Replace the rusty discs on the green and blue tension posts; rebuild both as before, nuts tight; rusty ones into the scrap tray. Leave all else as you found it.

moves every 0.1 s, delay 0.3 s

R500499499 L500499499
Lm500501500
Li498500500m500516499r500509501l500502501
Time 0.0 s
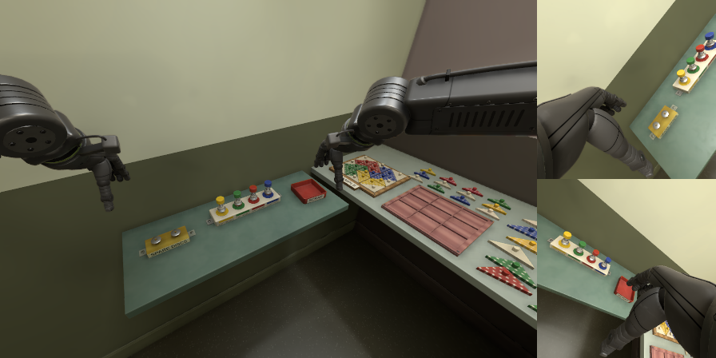C534 R535566355500600500473500596081t513490603i518589604m503590605r489590602l476588586e599510284 L425563334500600500527500404081t513510603i518411604m503410605r489410602l476412586e388521249

Li497500500m500537488r500536496l502520506
Li496500500m501546468r502553473l505545497
Li497500500m502534463r502543457l506551473
Lr502519463l503531461
Ll501509472
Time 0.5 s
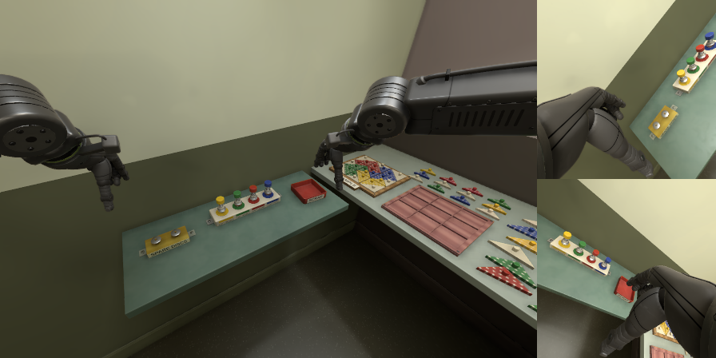C534 R535566355500600500473500596081t513490603i518589604m503590605r489590602l476588586e598510284 L425563334500600500527500404073t513510603i515411604m503439598r489436601l478426591e388521249

Lm500501495l500500487
Lm500500496r500499496l501500495
hold
Ri501500500r500491501l500498501 Lr500500498
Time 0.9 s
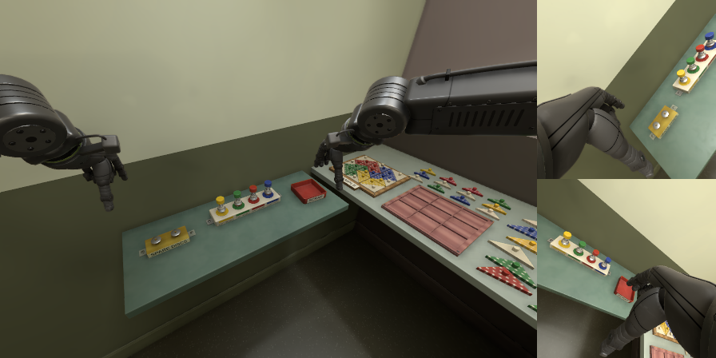C534 R535566355500600500473500596081t513490603i518589604m503590605r489590602l476588586e598510284 L425563334500600500527500404061t513511603i513411604m505464566r491467559l482467554e388521249

Rm501500500r500464495l502480506 Lr500500499
Ri502500500m502500500r502447473l505455497
Rr502458456l506449473
Rr502481463l503469461
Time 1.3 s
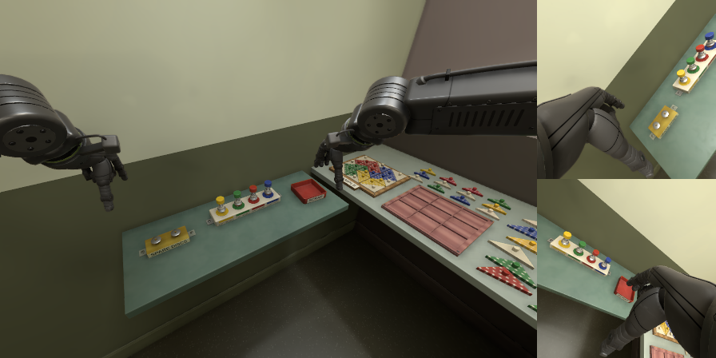C534 R535566355500600500473500596081t513490603i518589604m503590605r489583603l477586587e598510284 L425563334500600500527500404061t513511603i513411604m505463563r491466556l482468550e388521249

Rl502491469
Rl500500489
Rr500501496l501500496
Rr500500498 L500504496500502500500t500494501i500505501
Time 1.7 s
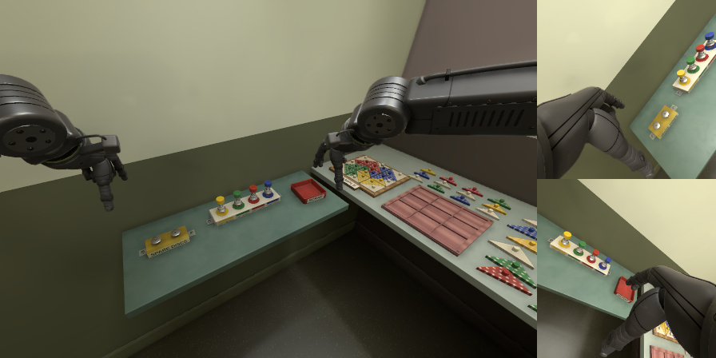C534 R535566355500600500473500596081t513490603i520589604m505590605r491533560l482532558e598510284 L425563334500600500527500404061t513511603i513411604m505463563r491466556l482468550e388521249

L500510492500505500500t500491500i499511498
Rr500500499 L500520486500508500500t500489495i500512494
L500530479501510500500t500487488i500513487
L500539473500510500500t500489487i500510489
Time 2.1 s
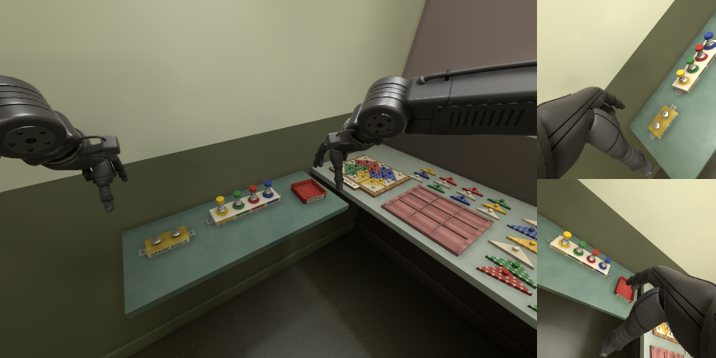C534 R535566355500600500473500596081t513489603i520589604m505590605r492533556l482532551e598510284 L425563334500600500526500403056t513507604i513415605m505463563r491466556l482468550e387521249

L501545470500510500500t500489491i500509493
L501548468500510500500t500492499i501506499m500500499r500500499l500500499e483523479
L501550467500510500500t500500499i501502500m500500499l500499500
L501548467500510499500t500498499i500502500m501500500
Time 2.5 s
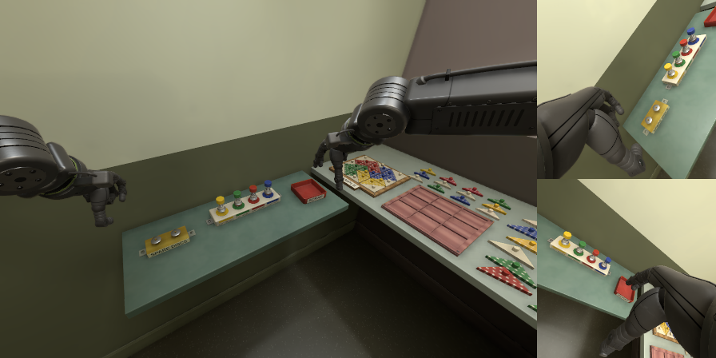C534 R535566355500600500473500596081t513489603i520589604m505590605r492533556l482532551e599510284 L425574328500600500516500401031t513491593i513432592m505463563r491466556l482468550e383526245

L501545469499510499500t500499499i499500500m500500501
L501539473500510500500
L501533477500510500500i500499500l500501500
L501523484500508500500
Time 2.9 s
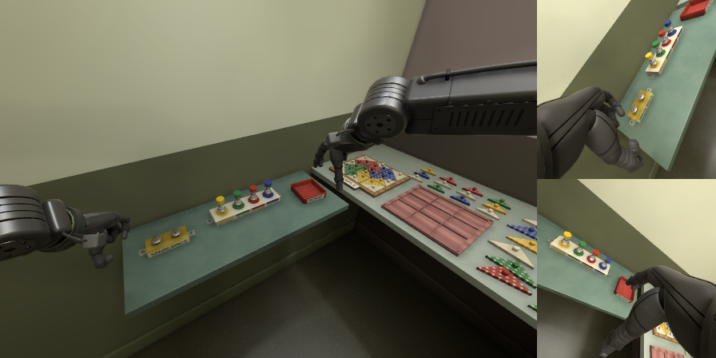C534 R535566355500600500473500596081t513489603i520589604m505590605r492533556l482532551e598510284 L425590317500600501504501400024t513487591i514436592m506463562r492466555l482467550e377534238

L501513490r500500501
hold
L501501498500501500500
hold
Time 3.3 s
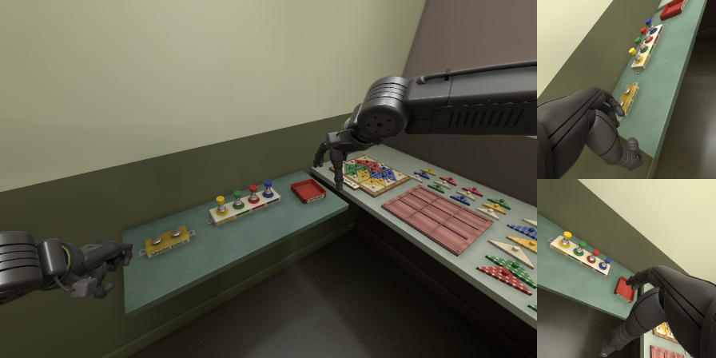C534 R535566355500600500473500596081t513489603i520589604m505590605r492533556l482532551e599510284 L426600311500600501494501400024t513485591i513436592m505463563r492466555l482467550e374542232

L500499499
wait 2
R503499499500501500500
R510499500501502500500
R519498501501505501500e509503492
R530498502502508502500e514505486
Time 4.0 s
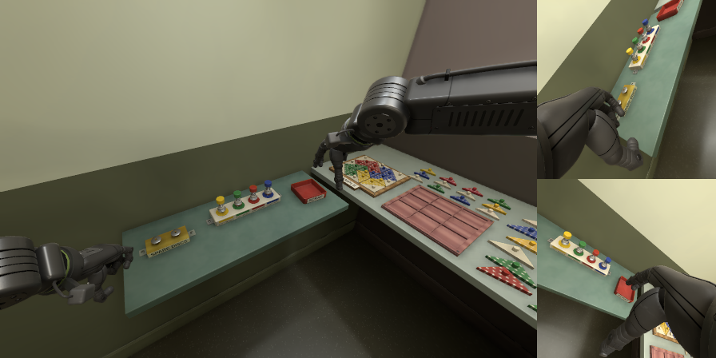C534 R535566355500600500473500596081t513489603i520589604m505590605r492533556l482532551e598510284 L426601310500600500493500400024t513486591i513435592m505463563r492466556l482468550e374543231

R540498502502510502500e518507481
R549500501502512503500e523511477
R554503499502514504500e526516474
R557509496501515506500e529523472
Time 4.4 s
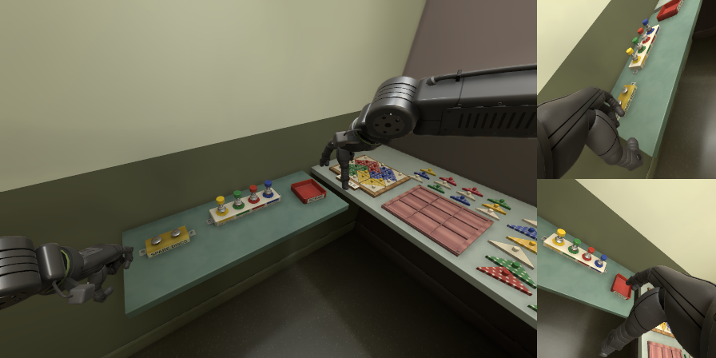C534 R540566355499600501477499597081t513489603i520589604m505590605r492533556l482532551e601511282 L426601310500600500493500400024t513486591i513435592m505463563r492466556l482468550e374543231

R556516493500515508500e530530472
R551523491499514510500e530537474
R542531489498513511500e528543478
R528539489497510512500e525549485
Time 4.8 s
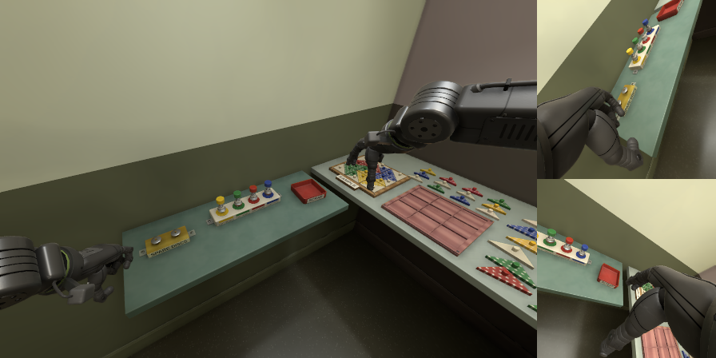C534 R556567356494600503492496600081t513489603i520589604m505590605r492533556l482532551e610516273 L426601310500600500493500400024t513486591i513435592m505463563r492466556l482468550e374543231

R512545490496507512500e521555493
R493548491495502512500e515557503
R475547493495498512500e509558513
R458544494495494510500e503555523
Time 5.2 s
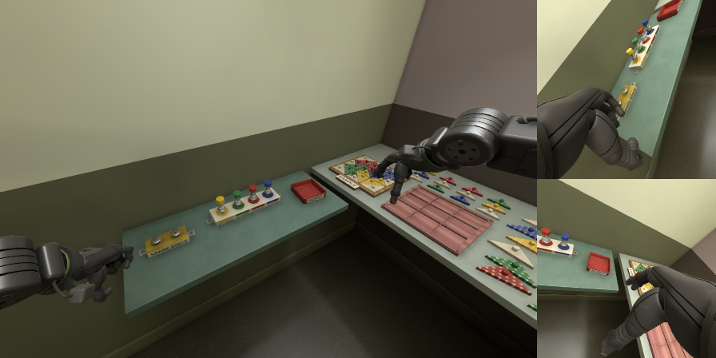C534 R571576353482598504507498600081t513489603i520589604m505590605r492533556l482532551e619530265 L426601310500600500493500400024t513486591i513435592m505463563r492466556l482468550e374543231

R444538495496490508500
R435532495497486505500e490540539
R430525493499483502500e484535543
R430518492501482499500e480526545
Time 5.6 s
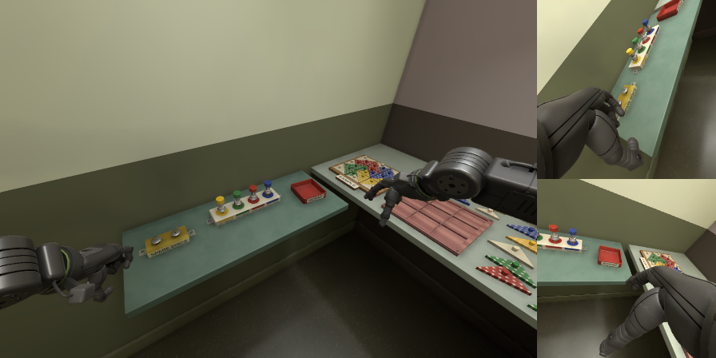C534 R565591351468595498508504600081t513489603i520589604m505590605r492533556l482532551e623548267 L426601310500600500493500400024t513486591i513435592m505463563r492466556l482468550e373543231

R433512490503482496500e476511546
R440507489504482493500e475493545
R449504489505482490500e474480541 Le500499500
R460503490506484488500e475475536 Le500499500
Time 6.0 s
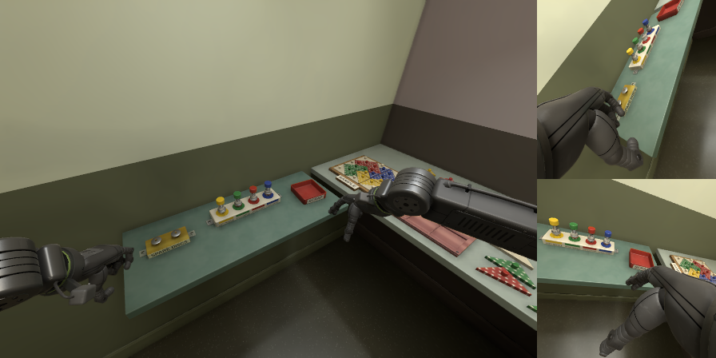C534 R544602349466593490490507599081t513489603i520589604m505590605r492533556l482532551e619561280 L426602310500600500493500400024t513486591i513435592m505463563r492466556l482468550e374543231

R469501491507486487500e475472530
R478500493508489487500e478473524
R486499495508491487500e480474519
R492499497507493488500e484475514
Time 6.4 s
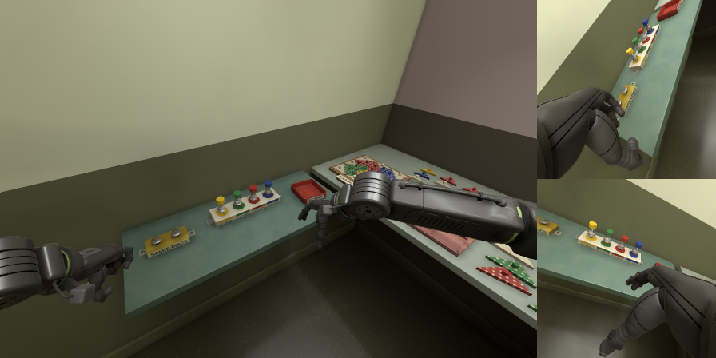C534 R526604346477597489471504596081t513489603i520589604m505590605r492533556l482532551e611557294 L426601310500600500493500400024t513486591i513435592m505463563r492466556l482468550e374542231

R496499499505494490500e487478510
R498498500504496492500e491484507
R500498500503497495500
Re496493502
